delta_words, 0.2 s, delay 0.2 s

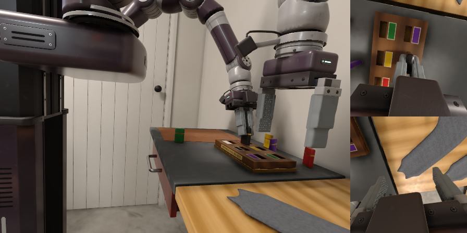R 191 47 294, 0 100 0, 23 0 -97, 94. L 220 94 523, 7 93 -37, -98 0 -21, 13. Base. Camera 978, 1 12 99, 100 -7 0

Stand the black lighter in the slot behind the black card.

R right 0 tipaway 0 L right 4 down 5 away 11 tipaway 0 close 13 B500500500
